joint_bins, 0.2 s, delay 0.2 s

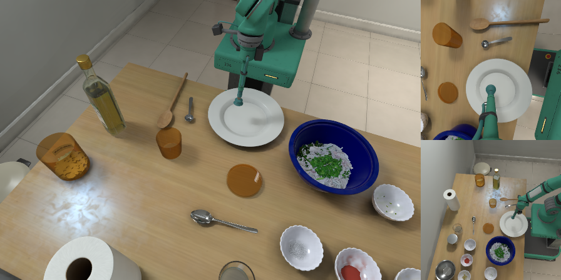R joints -8 -22 31 136 -7 29 -108, 357 44 88, 17 3 -98, -93 -32 -17, 40. Torso joints 505. Camera 922 152 698, -53 -19 -83, -37 93 2

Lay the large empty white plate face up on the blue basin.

119 136 139 125 133 112 133 0 128
